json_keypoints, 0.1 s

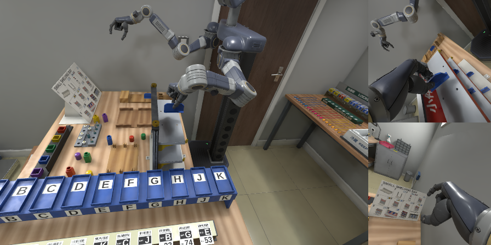R 725 -79 1319, 40 8 -91, 90 -22 38, 36, tips 15 11 124, 23 82 126, 6 40 64, -10 40 66, -22 40 59. L 392 504 1181, 32 -7 -95, 0 100 -8, 0, tips 16 -41 124, 24 -55 125, 8 -54 125, -9 -41 57, -20 -37 57. Base. Camera 465 1178 1610, -15 -78 -61, -99 11 10
{"right": {"points": [676.5, -88.4, 1428.1, 699.9, -72.5, 1308.2, 749.8, -84.9, 1329.2], "thumb": [14.9, 10.9, 124.5], "index": [23.4, 82.5, 125.6], "middle": [5.5, 40.4, 63.6], "ring": [-10.1, 40.1, 66.0], "little": [-21.7, 39.5, 59.3]}, "left": {"points": [354.2, 512.9, 1294.3, 392.2, 514.2, 1180.0, 392.3, 494.3, 1181.6], "thumb": [15.8, -41.3, 124.3], "index": [23.8, -54.5, 125.3], "middle": [8.3, -54.2, 125.1], "ring": [-9.4, -41.2, 57.5], "little": [-19.7, -37.0, 56.9]}, "base": [0.0, 0.0, 0.000]}

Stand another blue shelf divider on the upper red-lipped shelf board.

{"right": {"points": [676.5, -88.2, 1428.2, 700.2, -72.3, 1308.5, 749.4, -84.6, 1329.1], "thumb": [15.2, 11.0, 124.4], "index": [23.3, 82.3, 125.7], "middle": [5.5, 39.8, 63.6], "ring": [-10.2, 40.0, 65.4], "little": [-21.1, 39.3, 58.6]}, "left": {"points": [361.1, 529.7, 1280.5, 398.8, 536.3, 1166.4, 399.0, 516.3, 1167.0], "thumb": [19.0, -68.8, 110.9], "index": [20.6, -40.6, 119.4], "middle": [5.2, -40.6, 117.5], "ring": [-9.5, -41.3, 57.0], "little": [-19.1, -36.9, 57.1]}}
